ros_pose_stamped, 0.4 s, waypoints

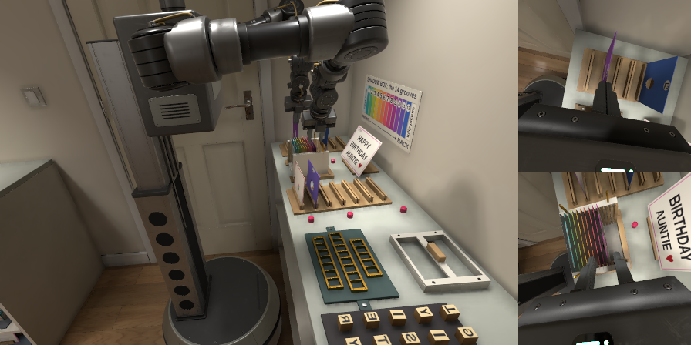R 457 89 160, 0 47 -88, 100 0 0, 32. L 428 326 160, 0 41 -91, 100 0 0, 0. Base. Camera 235 -813 515, 0 88 -47, 100 -4 -8
right_pose: {position: {x: 0.4573, y: 0.0891, z: 0.1599}, orientation: {x: -0.687, y: -0.685, z: -0.173, w: 0.170}}
right_gripper: {position: 0.0320}
left_pose: {position: {x: 0.4284, y: 0.3255, z: 0.1598}, orientation: {x: -0.692, y: -0.691, z: -0.146, w: 0.148}}
left_gripper: {position: 0.0000}
base: {forward: 0.0000, left: 0.0000, turn_left: 0.000}

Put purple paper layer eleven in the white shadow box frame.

right_pose: {position: {x: 0.4316, y: -0.0234, z: 0.1661}, orientation: {x: -0.682, y: -0.689, z: -0.172, w: 0.175}}
left_pose: {position: {x: 0.4306, y: 0.3116, z: 0.2694}, orientation: {x: -0.692, y: -0.691, z: -0.147, w: 0.149}}
